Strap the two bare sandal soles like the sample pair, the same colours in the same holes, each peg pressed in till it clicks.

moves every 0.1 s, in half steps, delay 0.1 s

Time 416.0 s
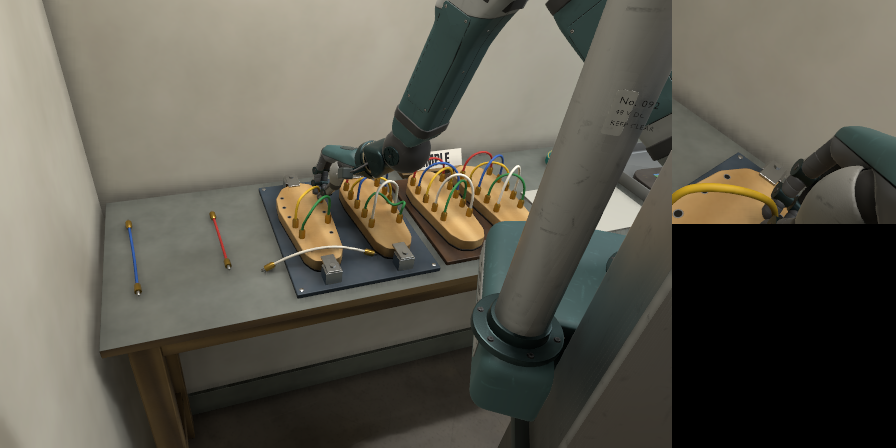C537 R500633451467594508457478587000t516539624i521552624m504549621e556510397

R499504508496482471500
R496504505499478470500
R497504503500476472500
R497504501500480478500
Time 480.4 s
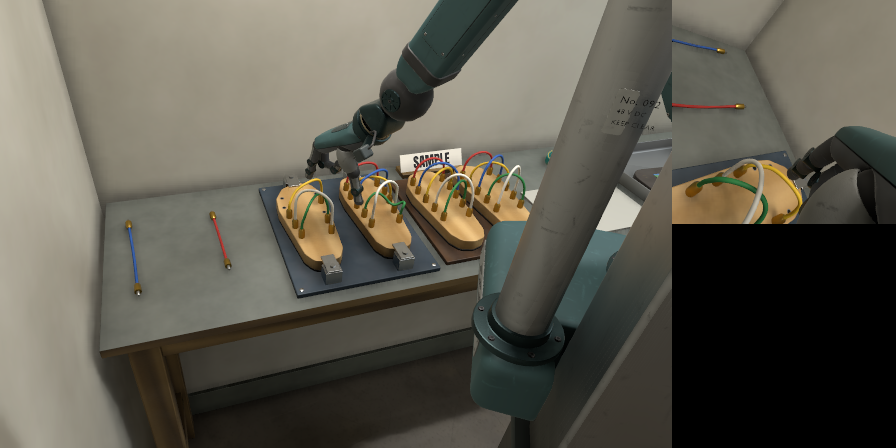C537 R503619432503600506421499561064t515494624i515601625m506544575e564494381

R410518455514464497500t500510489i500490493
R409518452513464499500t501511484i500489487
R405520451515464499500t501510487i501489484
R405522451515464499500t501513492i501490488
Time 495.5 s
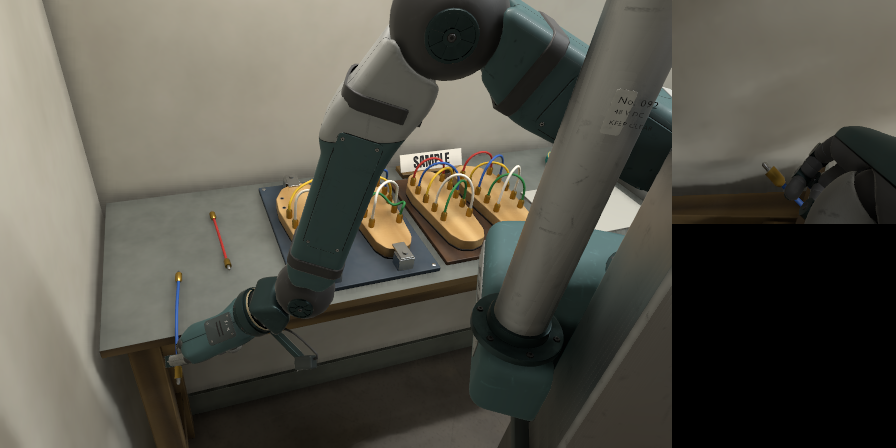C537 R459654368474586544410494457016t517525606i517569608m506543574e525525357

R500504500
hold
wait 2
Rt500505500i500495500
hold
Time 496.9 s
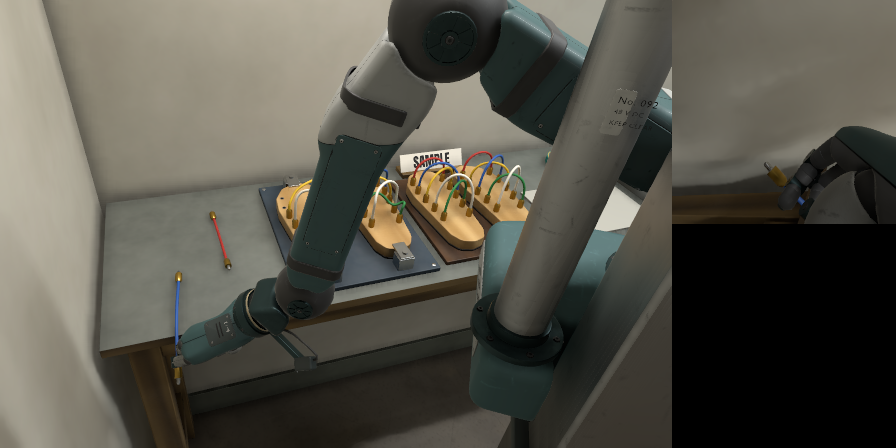C537 R458655368474586544410494457008t517527606i519557608m506543574e525526357

Ri501495500
Rt500502499i500499499
Rt500505499i500497498m500500498
Rt500505500i500498500m500500501
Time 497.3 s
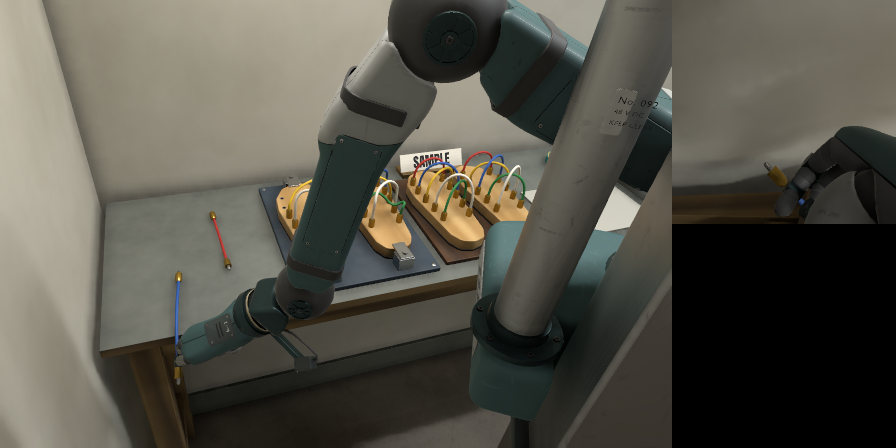C537 R458655368474586544410494457006t517527606i519552608m506543574e525526357

Rt500504501m500500501
Rt500504501
Rt500505500
Rt500505500
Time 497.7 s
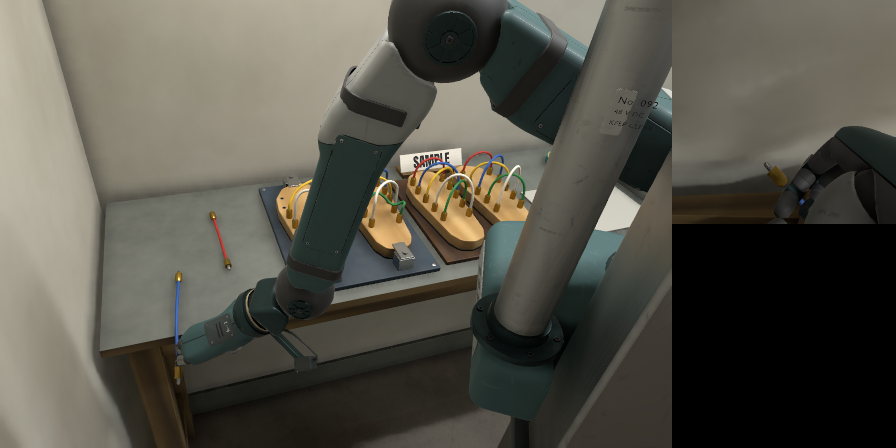C537 R458655368474586544410494457000t517533607i519551608m506543574e525526357

Rt500505500
Rt500505500
Rt500505500
Rt500501499
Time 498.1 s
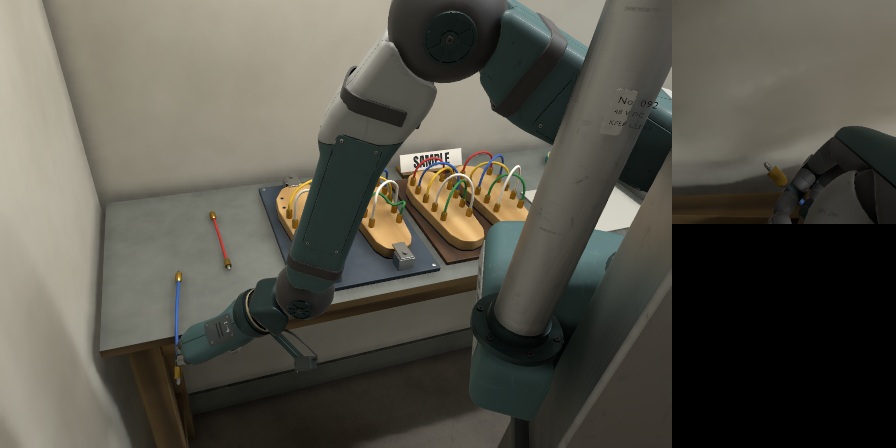C537 R458655368474586544410494457000t517538607i519551608m506543574e525526357

Rt501502498i501497498m500500498
R500496500m500500497
R500492500m500500497
R501486498t500502499i500498499m500500497
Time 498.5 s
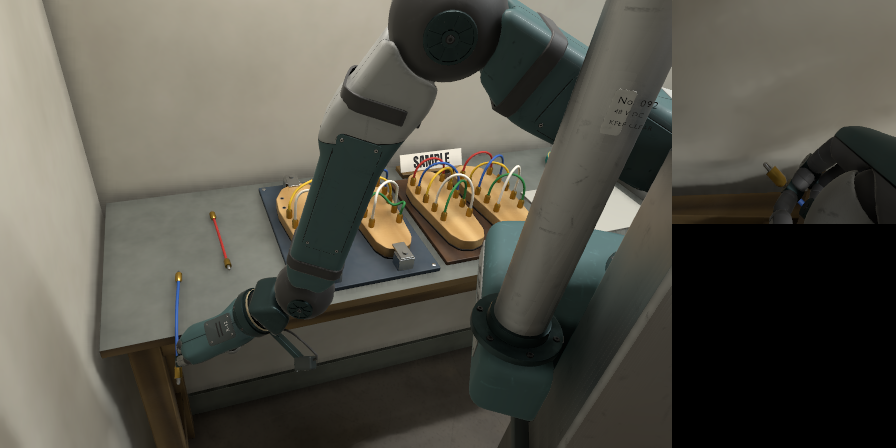C537 R458655368474586544410494457000t518539606i520551608m506543572e525525357

R501484498m500500497
R500488500
R502494501
Rm500500499
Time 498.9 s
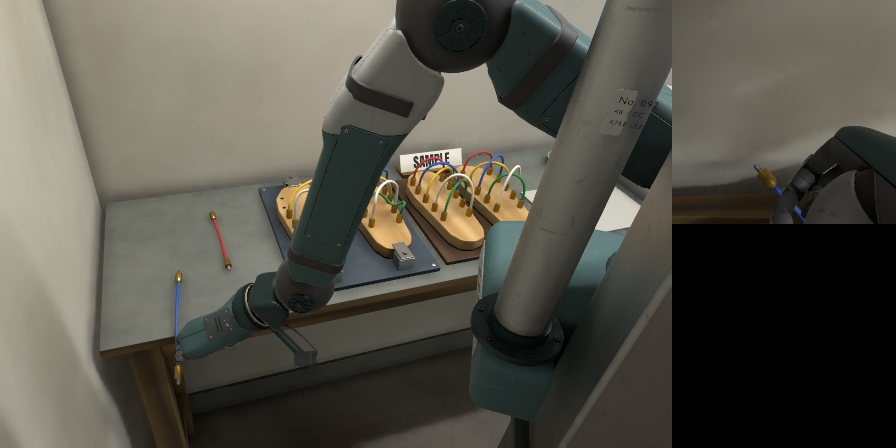C537 R458652368474586543410494457000t518539606i519551608m506543569e526523357

hold
R500500500i500499499
Rt500500499i500500499
Rt500496500i499506500m500500502
Rt500491500i499513500m500500505
Rt500490500i498514500
hold
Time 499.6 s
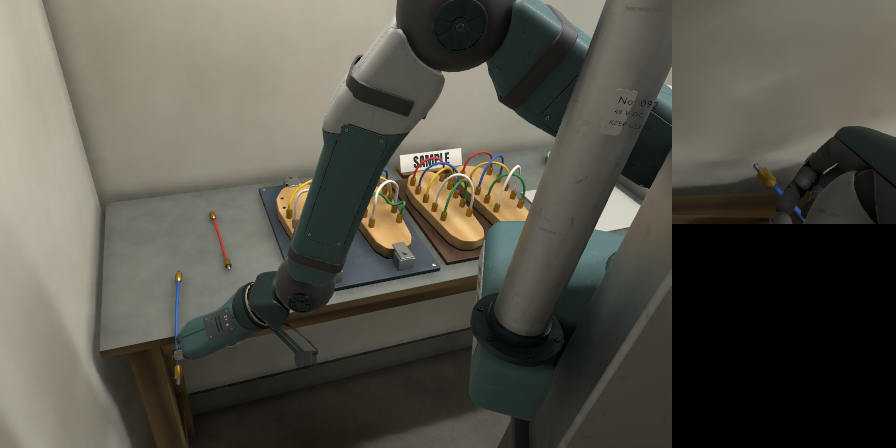C537 R459652368474586543410494457000t518536606i519556607m507543570e526523357

Rm500500502
Ri500501500
hold
R501490498
R504474495
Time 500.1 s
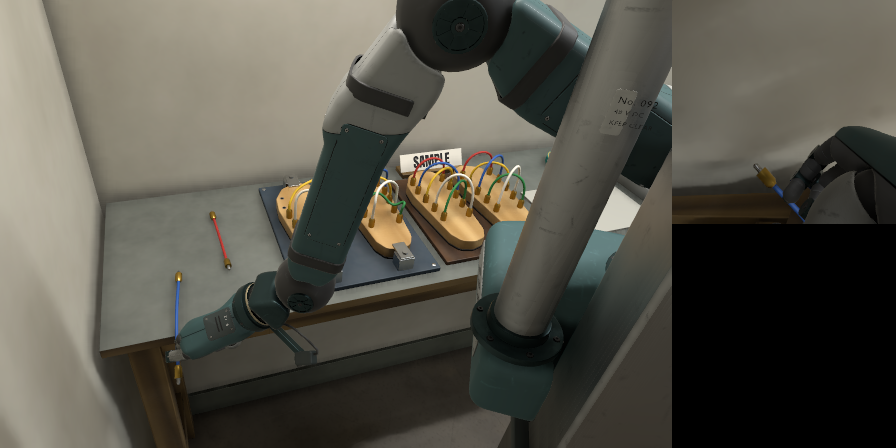C537 R459652368474586543410494457011t518529606i517566607m507543574e526523357

R505450491500498500500
R507430488
R506436490501498498500
R504466495
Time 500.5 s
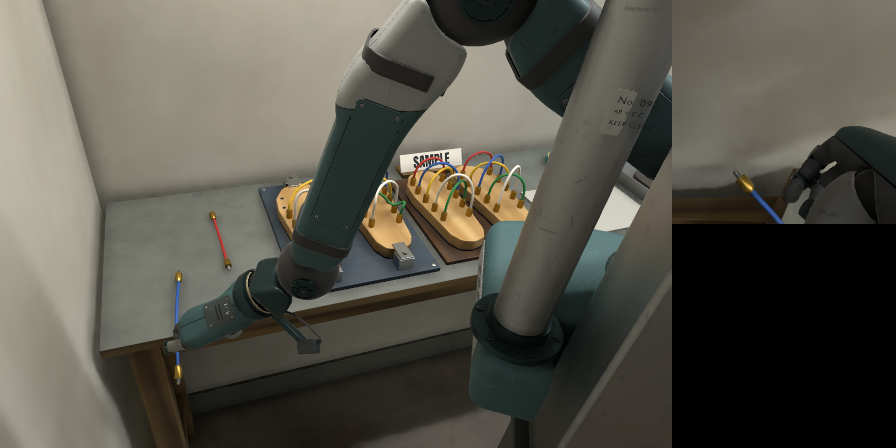C537 R459643366473586543410494456011t518529606i518566607m507543574e531515356

R501492498500500500500
hold
R502500501
R494498515496506499500t500497500i500502500
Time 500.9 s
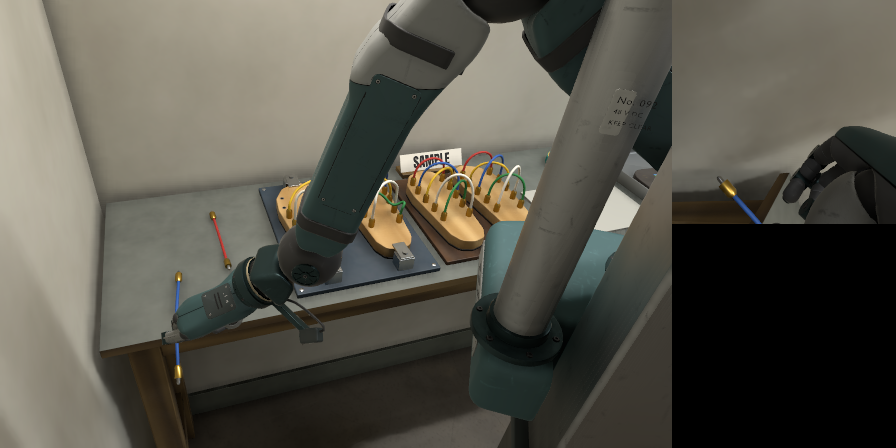C537 R460639365474586543411495456011t518529606i518566607m507543574e533512355

R481496538488518498500
R470496557482526495500
R467496562482528495500
R467496564482528495500
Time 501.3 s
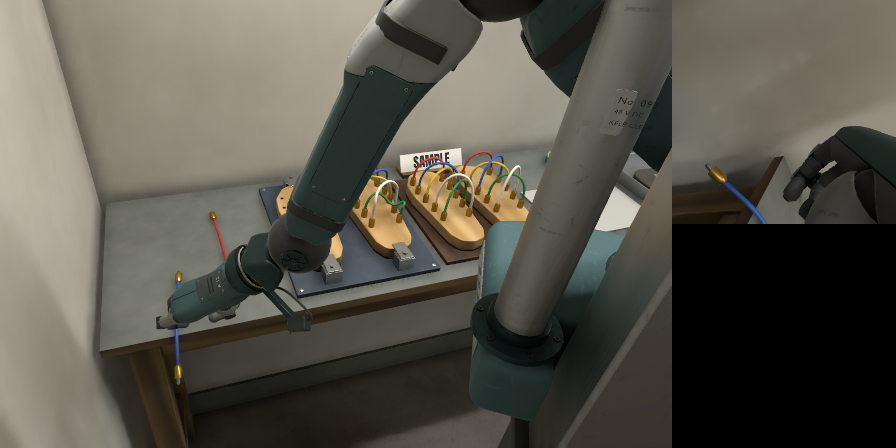C537 R457638372479590539406493466015t518526606i517568607m507543574e533513358

R467494564482530497500
R468494567482530497500
R468496567482530497500
R468496567482530497500
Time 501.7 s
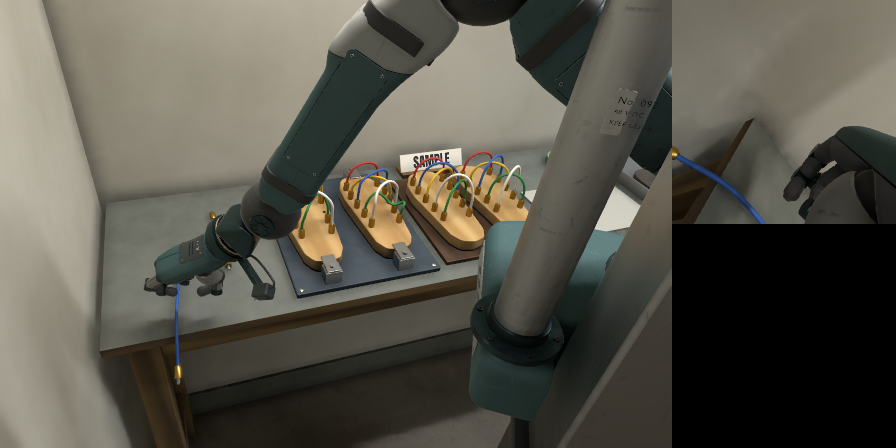C537 R450637385489595530401493487015t518526606i517568607m507543574e532516365

R468494567483530500500
R469498565483528500500
R472504562485526499500
R478518547487520499500
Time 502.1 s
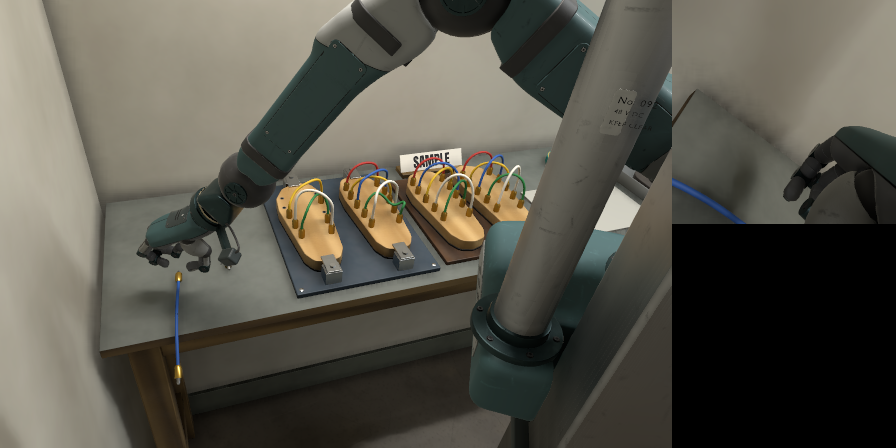C537 R444637398496598519401494509015t518526606i517568607m507543574e531520371

R489532528494512500500
R496530509
R501516503
hold
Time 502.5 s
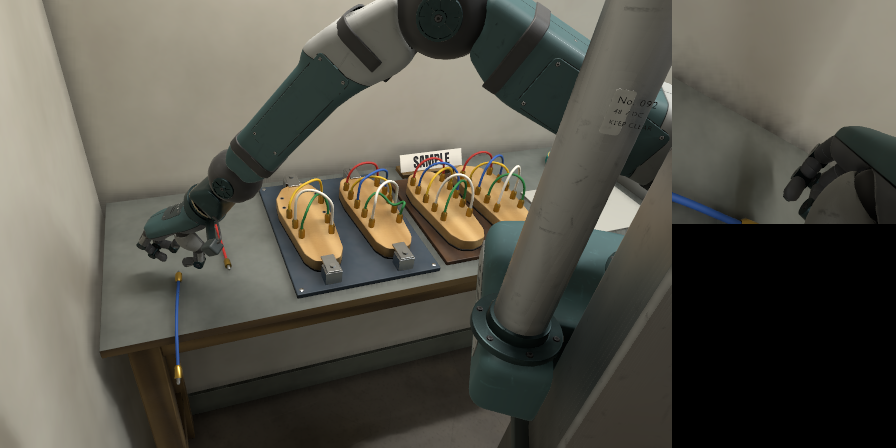C537 R441642404498599513402496519015t518526606i517568607m507543574e528527374

hold
hold
R499514502502498501500
R499530504
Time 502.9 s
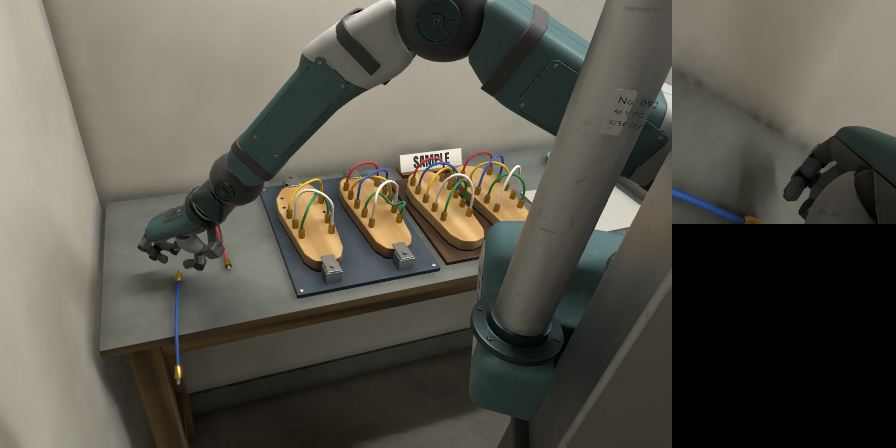C537 R441643404498599513402495519015t518526606i517568607m507543574e528527375

R501538503503498499500
R501536503
R502528501502498501500
R500522500
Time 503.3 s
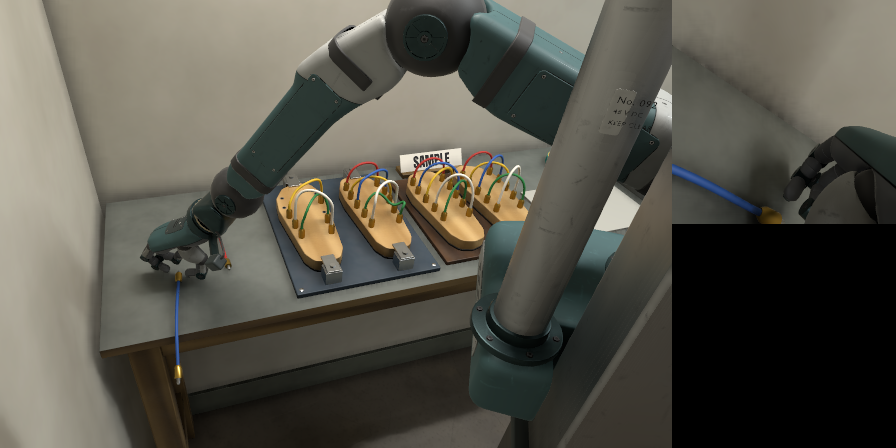C537 R441649405498599515402496517015t518526606i517568607m507543574e526532375

hold
R500504500
Rt500500501
hold
Rt500504501i500495500
hold
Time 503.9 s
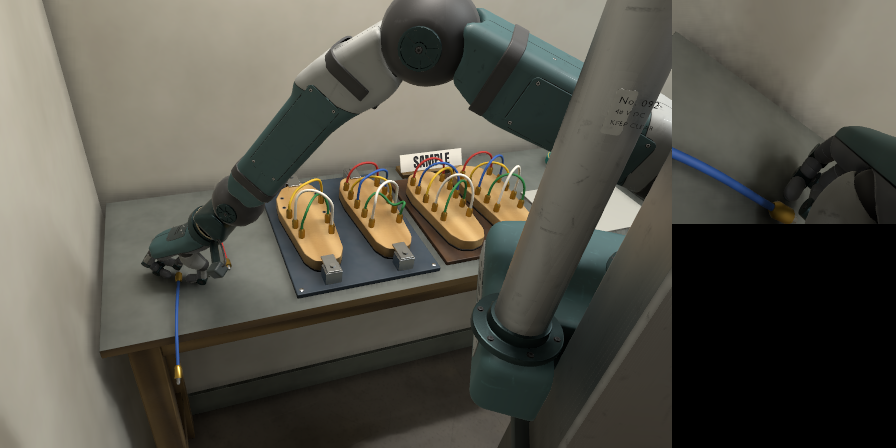C537 R441652405498599515402495517015t517526606i517568607m507543574e525534376

Rt500504500i500495500
Rt500503500i500495500
Ri501495500
Rt501502500i501495500
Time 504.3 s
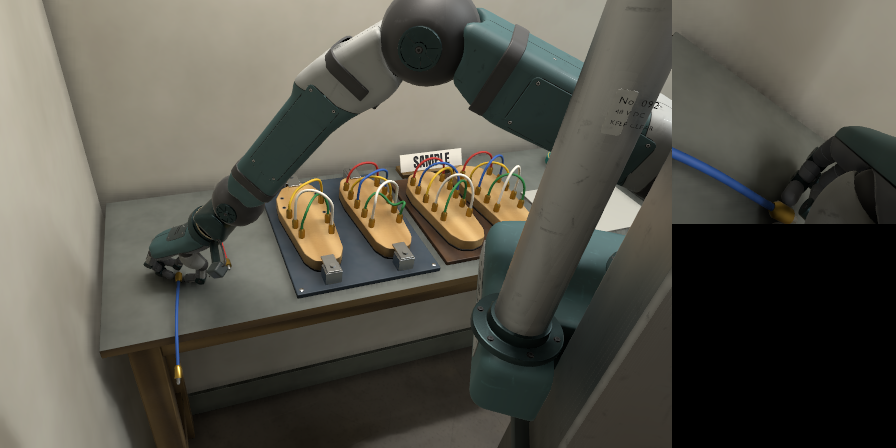C537 R441652405498599515402495517008t517530606i518562608m507543574e525534376

Rt501503501i501495501
Rt500503501i500496501
Rt500500501i499500500
Rt500501499i500499499m500500499
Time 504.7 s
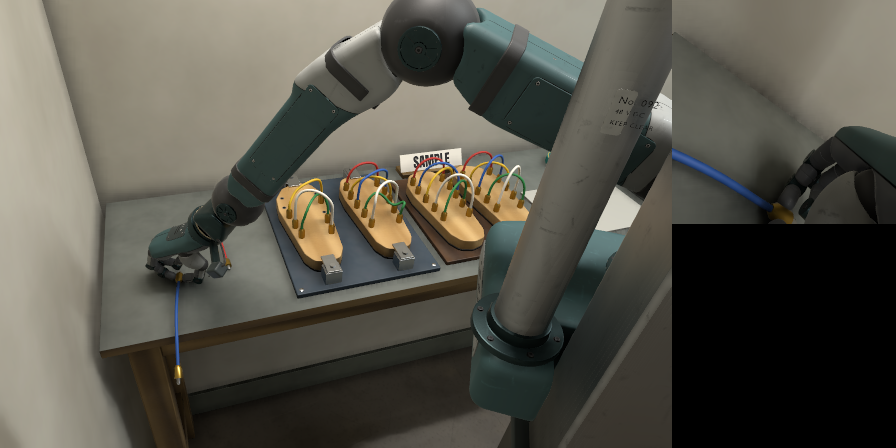C537 R441652405497599515402495517003t518532607i519557608m507543574e525534376

Rt501503498i501497498m500500497
Rt501504498i501496498
Rt501505498i501495498m500500497
Ri501494498m500500497
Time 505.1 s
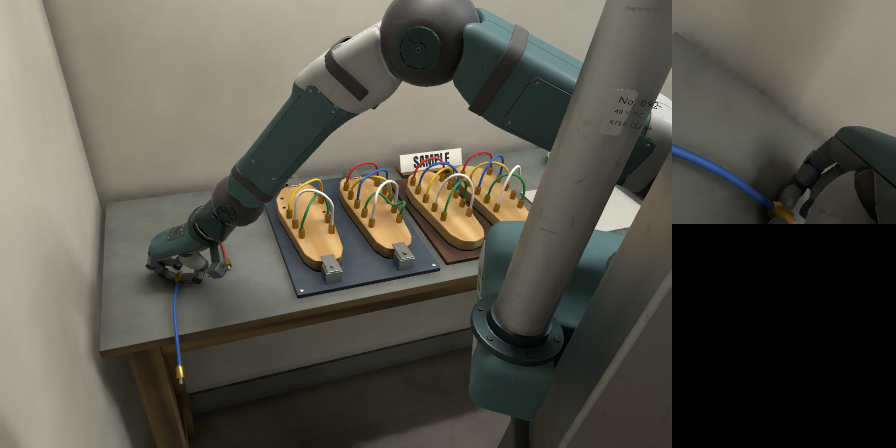C537 R441652405498599515402495517002t518534606i519557607m507543572e525534376

Rm500500497
Rm500500497
Rm500500497
hold
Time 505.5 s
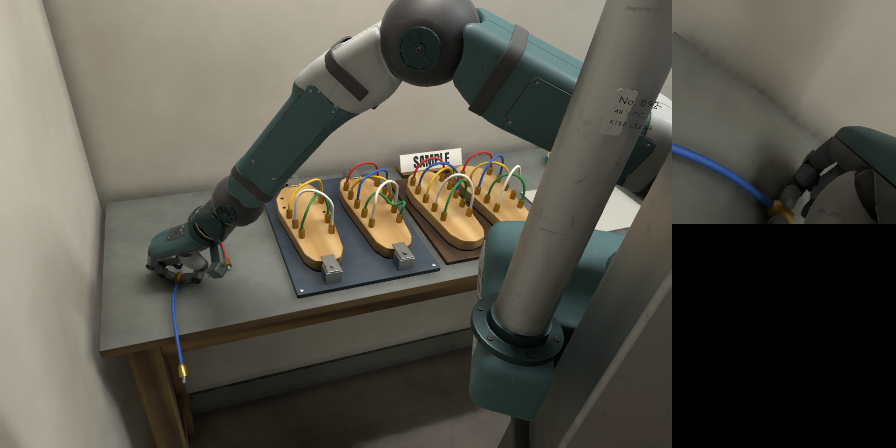C537 R441652405497599515402495517001t518534606i519557607m507543568e525534376

R503496499m500500497
R502490501
R499484502
R499484502t499502499m500501498
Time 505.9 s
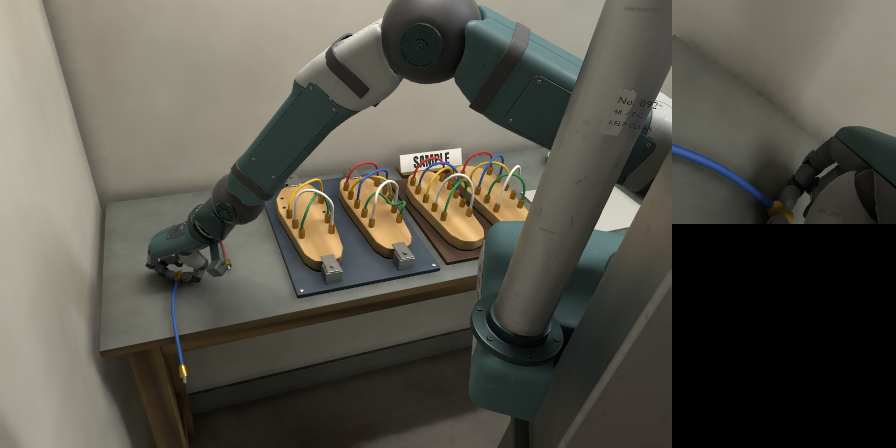C537 R441651405498599515402495517001t518534606i519557608m507543565e525533376

R500488500t499501500i500497498
Rt499500500m500501500
Rm500500502
Rm500500503
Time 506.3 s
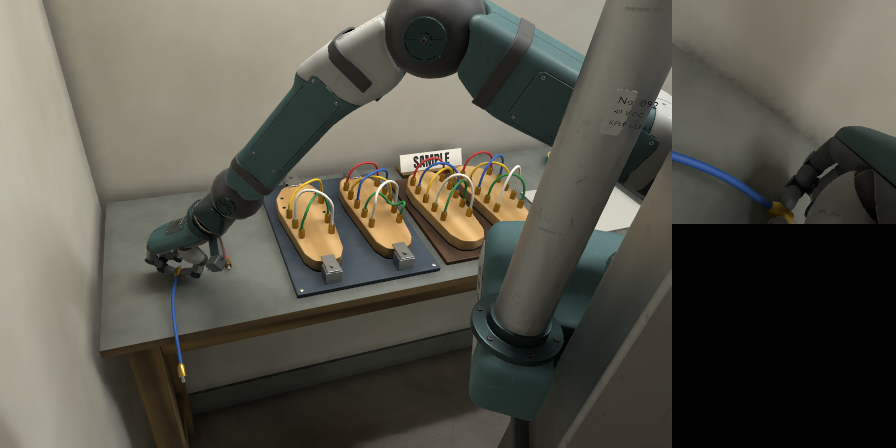C537 R441649405498599515402495517002t518534606i518557608m507545564e526532375

hold
R500492500t500503498i501496498
R500474500t500504498i501495497m500500499
R500452500i501494497m500500498
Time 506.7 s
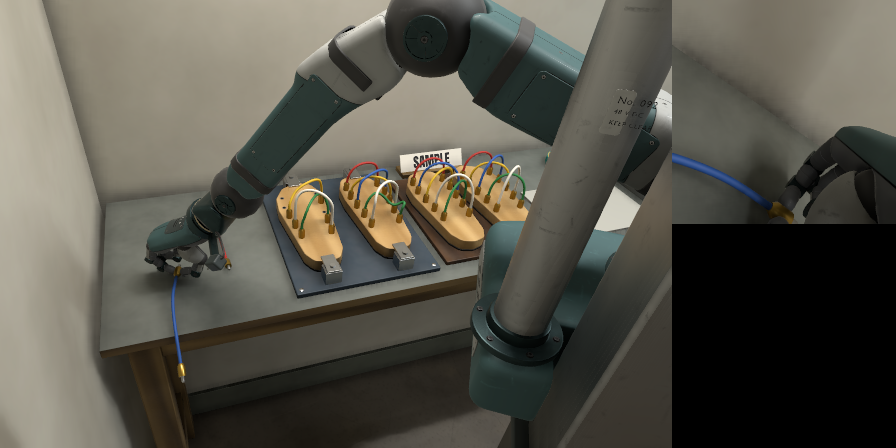C537 R441648405498599515402495517002t518534606i519557608m507544566e526532375

R500428500t500504498m500500497
R502412501
R503400499501496496500t500505498
R507400498505492491500t500504498m500501499
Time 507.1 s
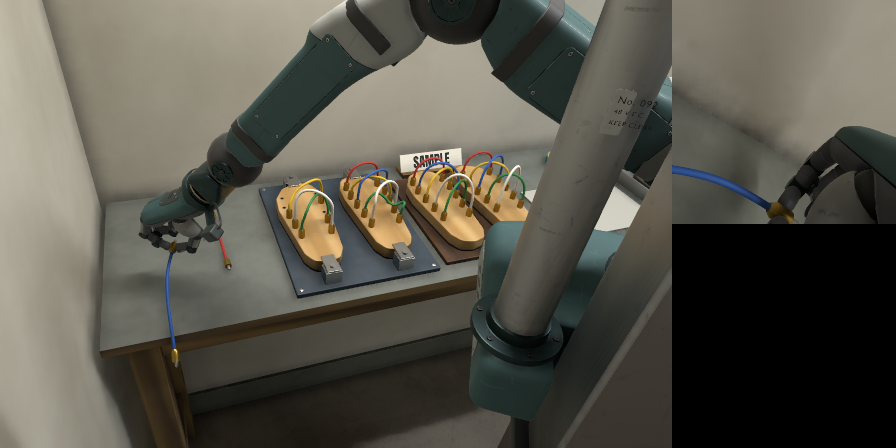C537 R441633405498599516402495517001t518534606i519556608m507544563e530522374

R510408495509482486500t500505498i501494497
R515424495512476481500
R517436496513472477500
R519446496513470477500t500504498
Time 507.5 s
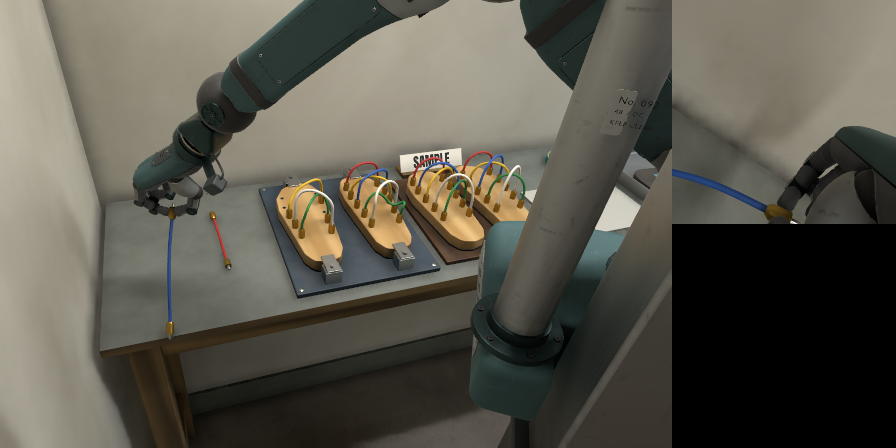C537 R443615404505597523400505503002t518534606i519556608m507545563e537512371

R519456496512470479500t500505497
R517462496512470481500t500504498i501495498
R515474495512470481500
R513482494510468480500
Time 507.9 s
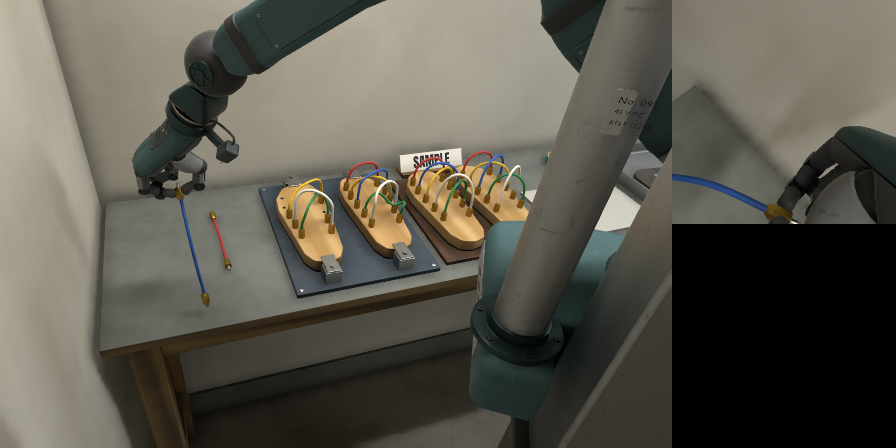C537 R447606404513593534404520483001t518534606i519556608m507545563e540507369

R510492495510468480500i501495497
R510498495510468480500
R510500495508468479500
R510500495507468481500
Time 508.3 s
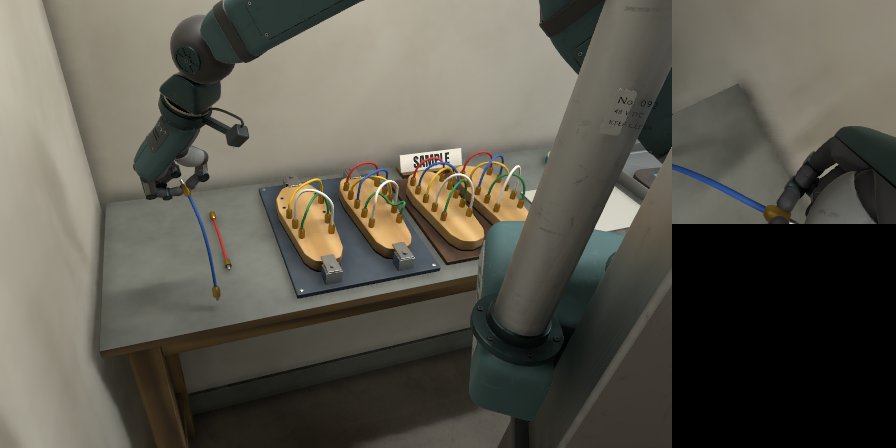C537 R450604403517588544414535463001t518534606i519556608m507545563e540508369

R510502495507466481500
R512502496507466481500
R512500496505466482500
R510500495505468482500
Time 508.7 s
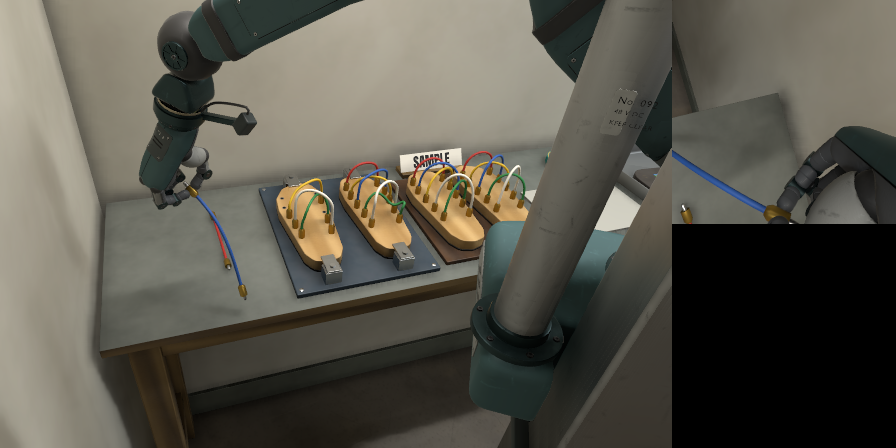C537 R452604403517584552431548446001t518534606i519556608m507545563e538510368

R510500495503466482500
R512502496503466482500
R511500498502466484500
R511500498502466484500
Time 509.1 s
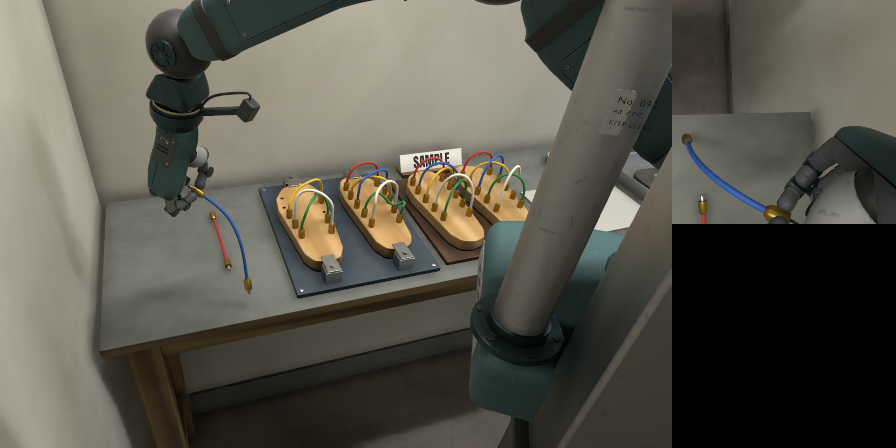C537 R454604402513580558452556433001t518534606i519556608m507545563e536512368

R512500496500464483500
R514500497499464485500
R513500499499466485500
R513498499498466484500
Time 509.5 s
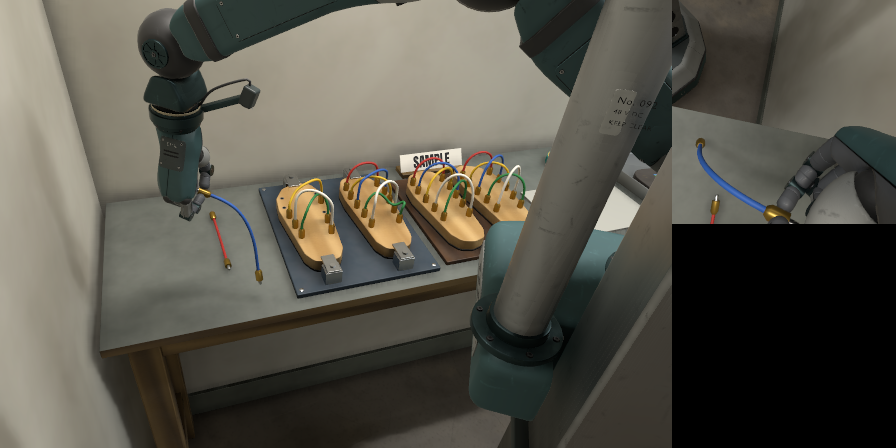C537 R456604402507579561477560424001t518534606i519556608m507545563e535513368

R511500498498466484500
R511500498495464485500
R513500499495466485500
R513498499493466484500
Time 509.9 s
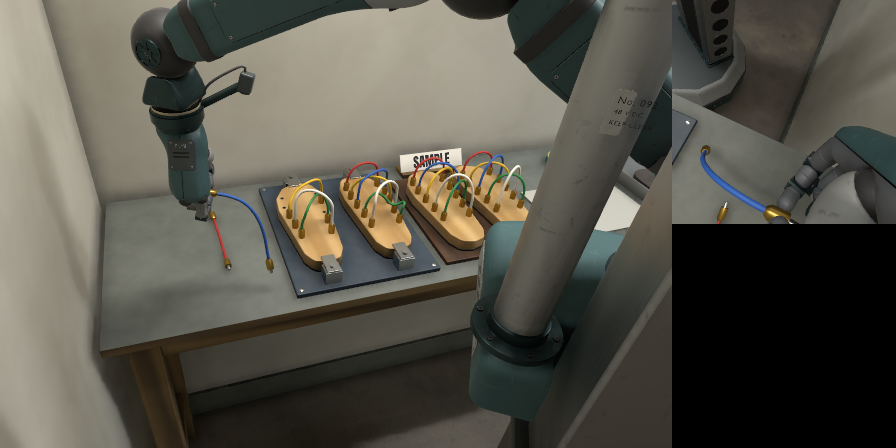C537 R458604401500580560504559420001t518534606i519556608m507545563e534515369

R513498499493466484500
R517498500492466486500
R526500504491466486500
R543498512490472488500
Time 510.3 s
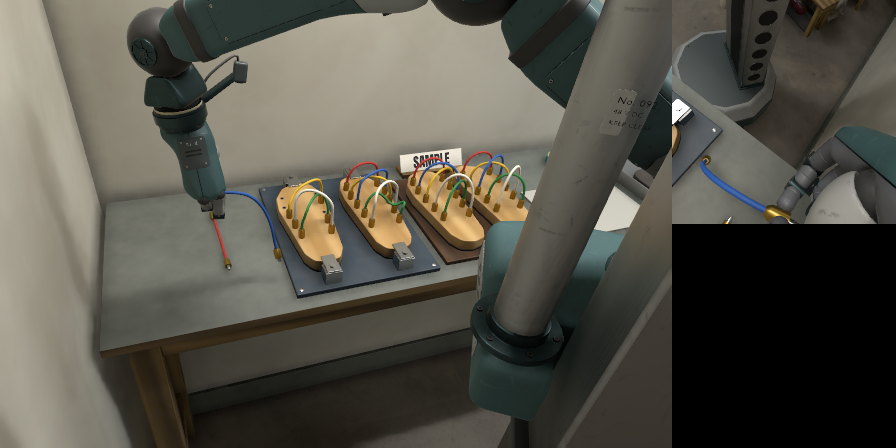C537 R461604401494584554530554421001t518534606i519556608m507545563e533517369

R567498526493486491500
R589498536495502496500
R599500542499512497500i501494497
R599500542499516497500t500505497i501493496
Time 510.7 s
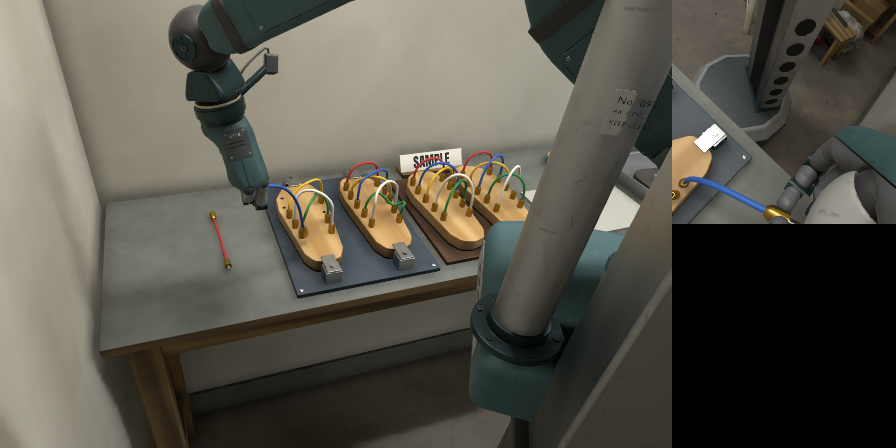C537 R476604407495586550538548421001t518534606i519556608m507545563e538510372

R598500542501518498500t500507497i501492495
R594504540500518500500t500508496i502491494
R584518537500518500500t500509496i502490494
R557540524501512498500t500510495i502489493
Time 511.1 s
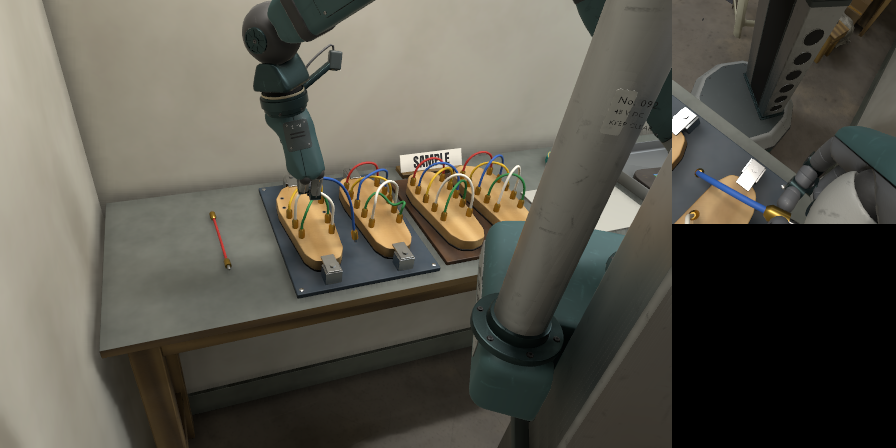C537 R497605416501586550528548417001t517534606i519556608m507545563e550501375

R508566501501502498500
R466584483501494498500t501510495
R445590475500490500500t502509495i496491494
R447590475500490500500t504510494i495491494
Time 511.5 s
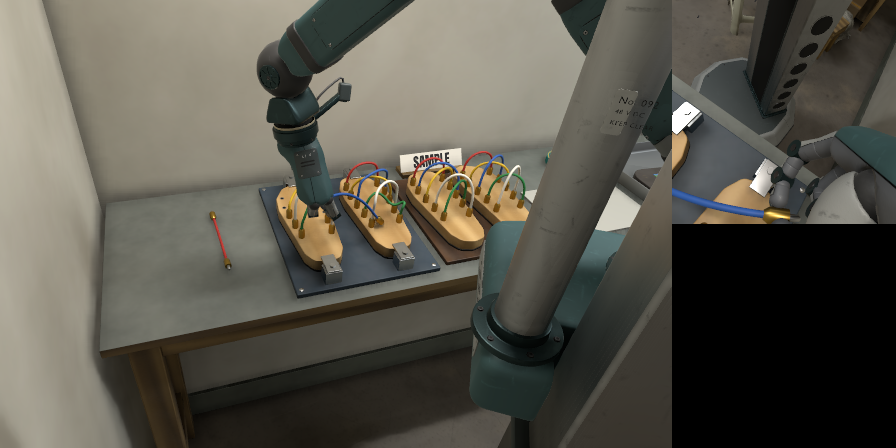C537 R497619415502587550528548417001t515534607i526554608m507545563e547505378

R455584478500490500500
R462578483500492500500
R469570486501494503500
R478560491501496503500
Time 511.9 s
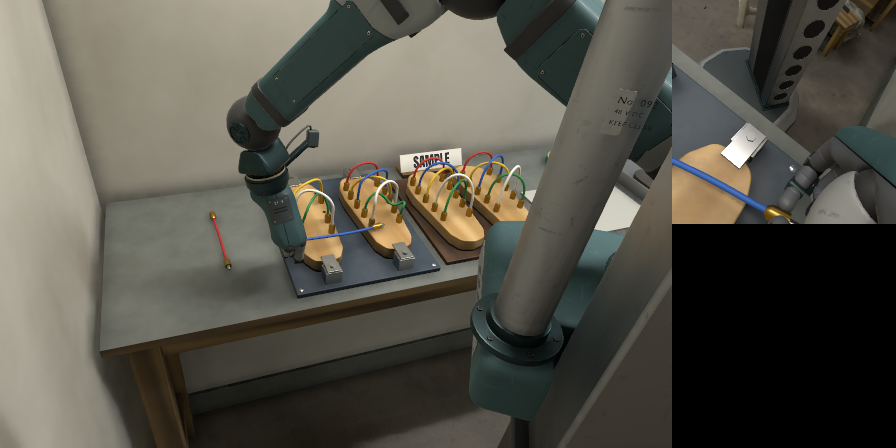C537 R487637411500587550533547418001t518535606i519556608m507545563e536518379

R485546494499496502500
R489530496500496500500
R494516498
Rt501509496
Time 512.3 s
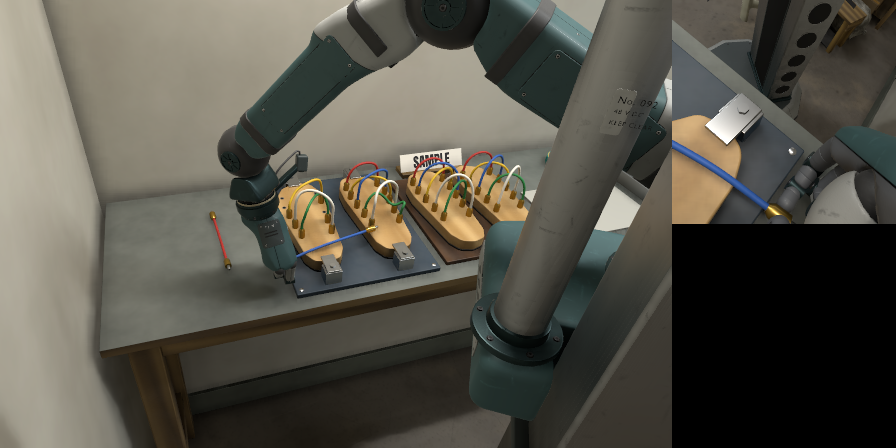C537 R484645410498587550535547419001t518535606i519556608m507545563e531526379

Rt500505498i501493496
Rt500503499i501495497
hold
hold
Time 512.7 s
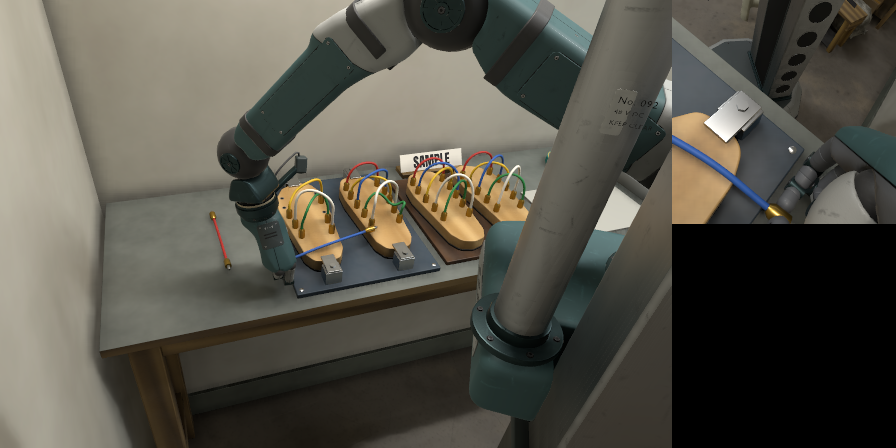C537 R484645410498587550535548419001t518534606i519555608m507545563e530526379

Rt500502499i500497498
Rt500501500i500499500
Rt500498500i500502500
Rt500496500i499504500
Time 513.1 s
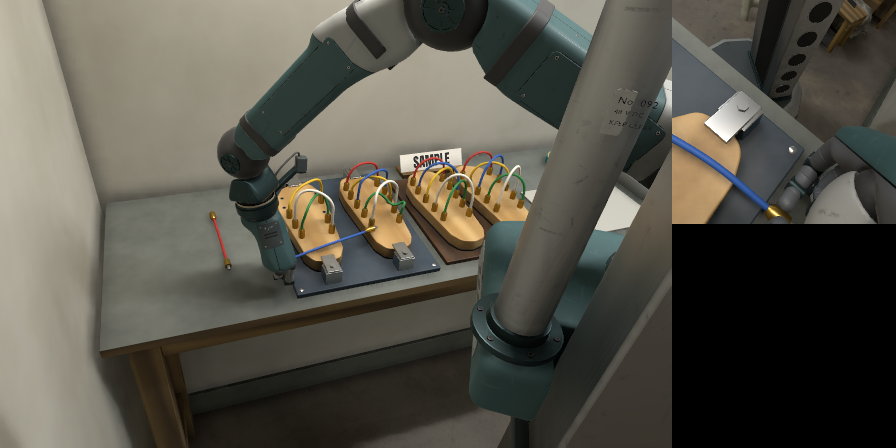C537 R484645410498587550535548419002t518534607i518556609m507545563e530526379

Rt500492501i499510499m500499502
Rt500496500m500498506
Rm500498507
Ri500502500m500499507
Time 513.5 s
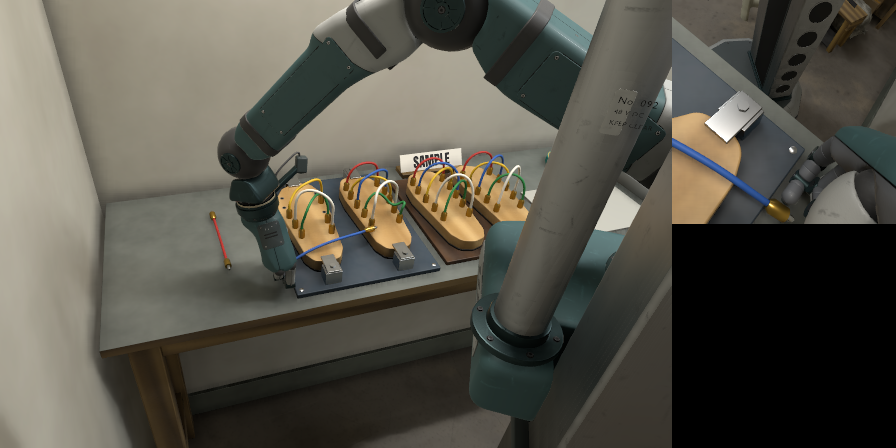C537 R484645410498587550535548419012t517528607i518565608m507544566e531526379

R501494498m500500506
R500480494
R500466494502502501500
R500452496504512501500
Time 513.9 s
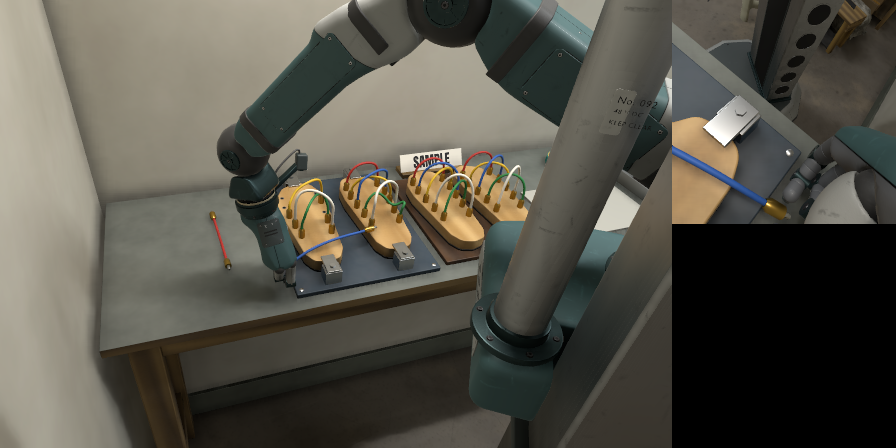C537 R484644409498587550535548419012t518528607i518566608m507543573e531525379

R499446497506520502500
R497448501507528503500
R499454504509532505500
R500460504509532510500
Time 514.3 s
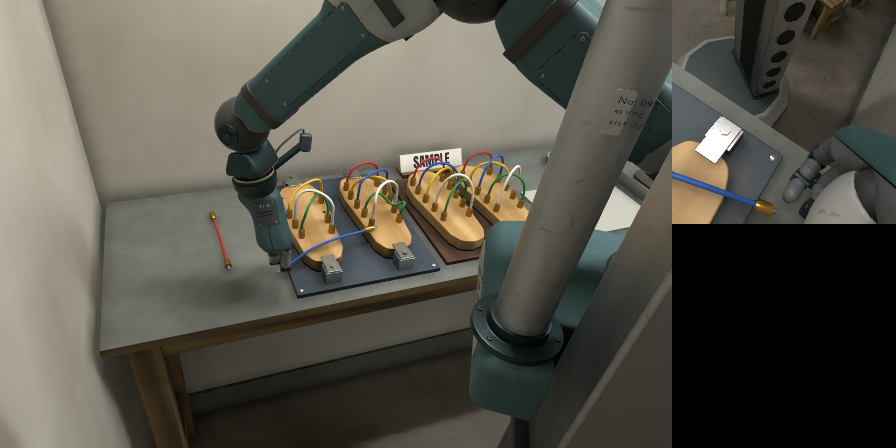C537 R484632409504584554521552417012t518528606i518566608m507543574e534518377

R501464503509530514500
R500470500510526519500
R500474500511524521500
R500478500510524523500
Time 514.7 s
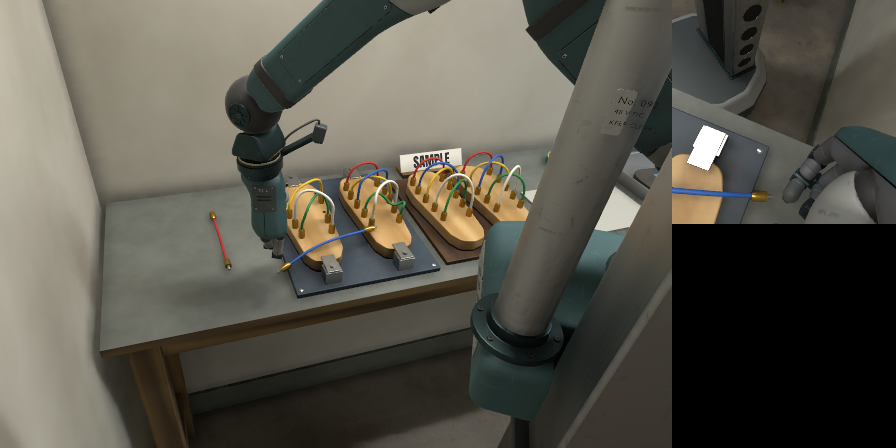C537 R484625410507581559498559419012t518528606i518566608m507543574e539511375

R502480501510522525500
R503480499510522525500
R503484499507518520500
R501490498
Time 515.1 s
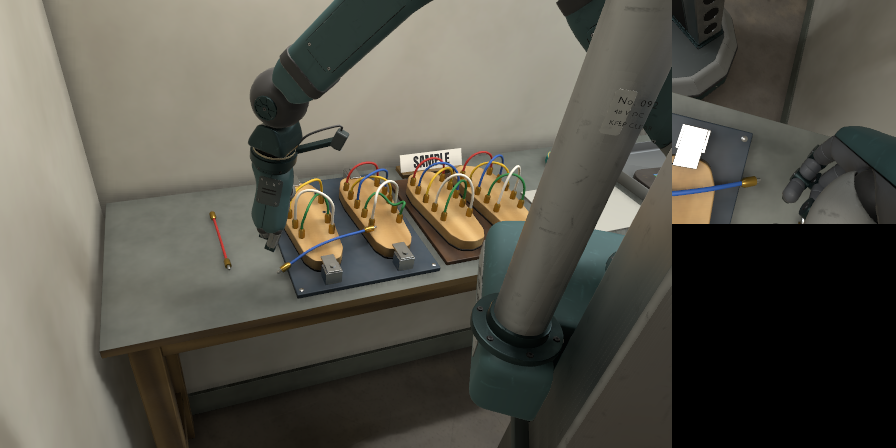C537 R484621410503577563474562426012t518528606i518566608m507543574e546504373

R500498500501502503500
hold
hold
Rt500500501i500501502m499500501
Rt500494508i499507510m499501510
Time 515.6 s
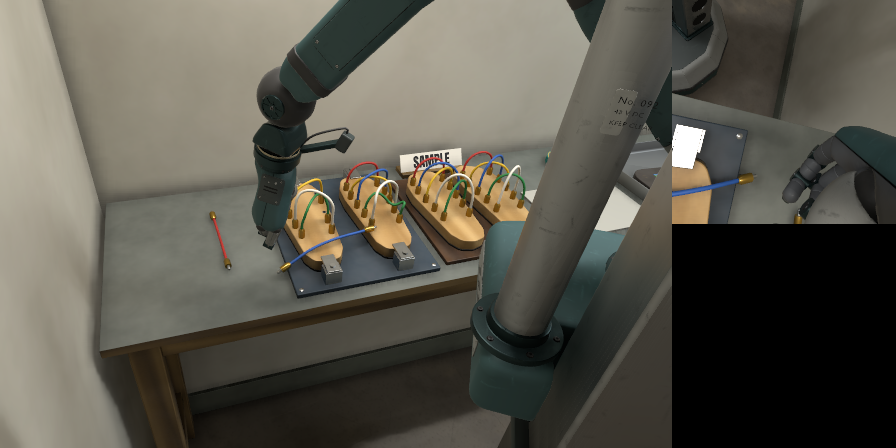C537 R484620410502577564471562427012t518528607i518566608m507543574e547502372

Rt501481517i500522517m498507530
Rt501468516i502530514m498534546
Rt500468509i504530506m498555540
Rt498477501i504518500m499552522
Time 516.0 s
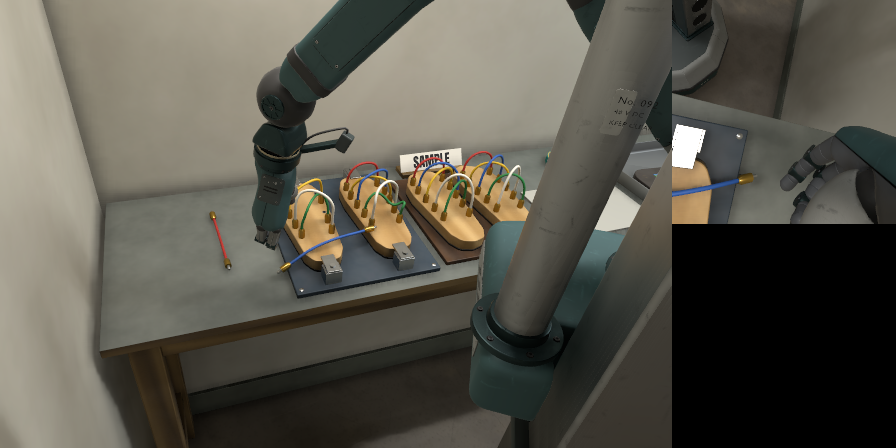C537 R484620410502577564471562427057t519504624i518593625m504560614e547502372

Rt497489498m501534505
Rm501515500
Ri500501500m500506499
R501500498500506504500t499510501i500490500m500490499
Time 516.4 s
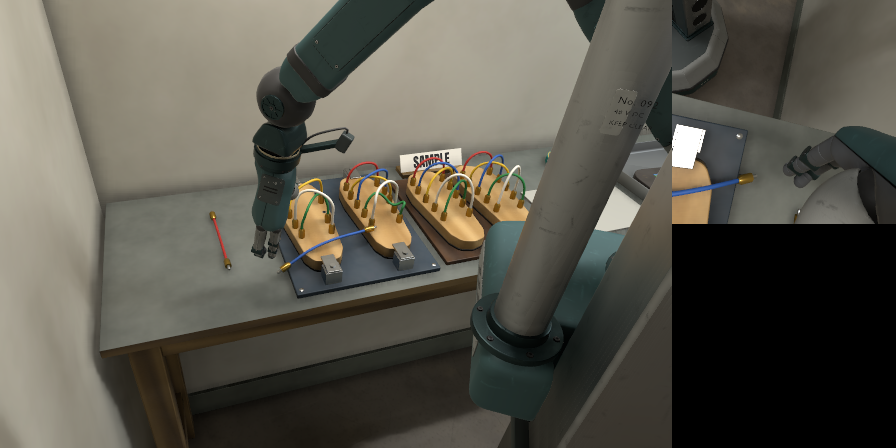C537 R484620410502577564471562427096t516488623i521604625m504605626e547502372

R503502499499520508500t499516501i500488500
R504504501498532512500t500515501i500487500m500489500
R501506503499538515500t500512500i500488500m500488500
R502506501498538516500t500513500i500486500m500488500
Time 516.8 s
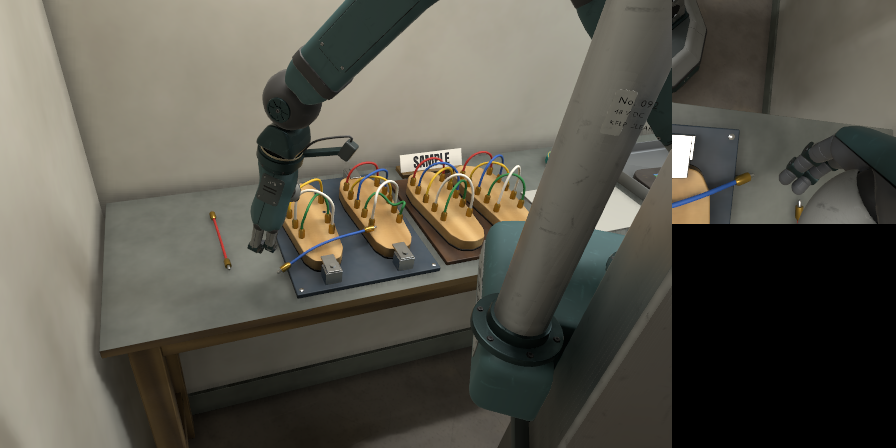C537 R485621410507578563456559432074t515503624i521591625m504594625e548501372

R504506500496536516500t500513500i500487500m500488500
R504506500496536516500t500512500i500488500m500488500
R504506501496536516500t500510500i500488500m500488500
R504504501494534515500t500509500i500489500m500488500
